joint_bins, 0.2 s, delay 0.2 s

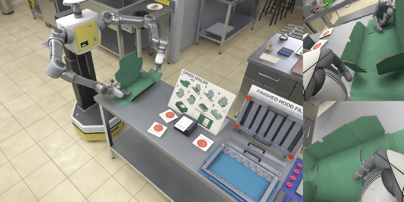R joints 78 52 -114 106 61 9 126, 583 -23 40, -37 90 -25, 77 15 -62, 56, tips 10 0 134, 18 95 137, 7 48 73, -11 44 64. L joints 48 68 -51 103 96 -52 -16, 632 279 73, -10 -10 -99, -57 82 -3, 29, tips 15 -19 122, 16 -82 123, 7 -47 80, -11 -43 71. Torso joints 745. Base. Camera 1723 -946 1245, -50 54 -68, 73 68 -1

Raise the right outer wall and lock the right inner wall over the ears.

128 128 128 128 129 128 127 137 129 127 128 128 129 128 128 128 127 128 128 128 122 132 133 126 133 135 135 71 128 128 128 128 128 128 128 128 128 128 128 128 128 128 128 128
